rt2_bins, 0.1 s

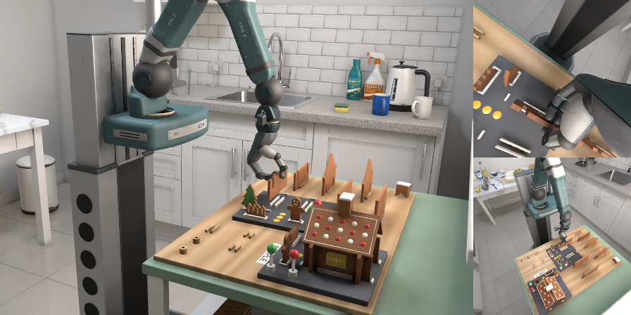R 432 17 78, 59 -8 -80, -79 11 -60, 1, tips 8 19 117, 20 35 106, 5 37 103. Base. Camera 886 -1111 489, -43 86 -28, 89 45 2

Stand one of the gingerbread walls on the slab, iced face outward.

0 129 126 126 128 128 128 255 128 128 128 128 128 128 128 128 128 128 128 128
